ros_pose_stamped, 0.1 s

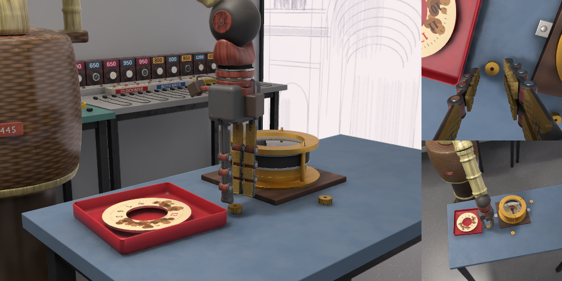R 579 334 47, 0 0 -100, -51 86 0, 37. Camera 1341 -67 334, -88 41 -23, 43 91 -1
pose: {position: {x: 0.5791, y: 0.3340, z: 0.0466}, orientation: {x: -0.266, y: 0.964, z: 0.000, w: 0.000}}
gripper: {position: 0.0371}

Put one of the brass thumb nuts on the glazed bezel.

pose: {position: {x: 0.5789, y: 0.3341, z: 0.0320}, orientation: {x: -0.266, y: 0.964, z: 0.001, w: 0.002}}
